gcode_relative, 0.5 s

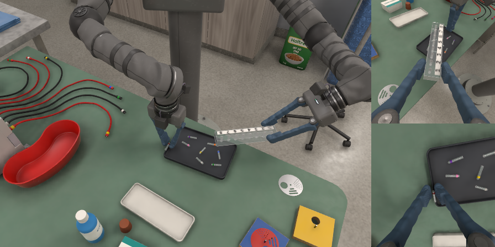R 611 4 875, 0 0 -100, 32 95 0, 8. L 622 293 973, 17 -78 -60, -98 -21 0, 33. Camera 1121 103 1577, -64 -6 -77, -9 100 0

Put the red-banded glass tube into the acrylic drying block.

T1 G91 G1 X-5.3 Y1.7 Z-3.3 A0.0 B0.0 C0.0 S9.0
T2 G91 G1 X0.0 Y0.0 Z0.0 A0.0 B0.0 C0.0 S22.9
